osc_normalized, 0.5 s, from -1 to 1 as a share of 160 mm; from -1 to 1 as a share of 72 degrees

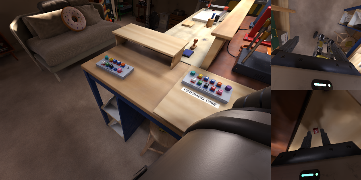R 19 -698 41, 0 0 -100, -87 50 0, 31. L 290 341 315, 0 0 -100, 30 -96 0, 110. Base. Head -34 49. Camera 105 -44 435, 55 -37 -75, -56 -83 0

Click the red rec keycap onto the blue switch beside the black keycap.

[0.006, 0.005, -0.109, 0.002, 0.003, 0.000, 0.44, 0.000, 0.000, 0.000, 0.000, 0.000, 0.000, -1.00, 0.000, 0.000, 0.000, 0.000, 0.000]
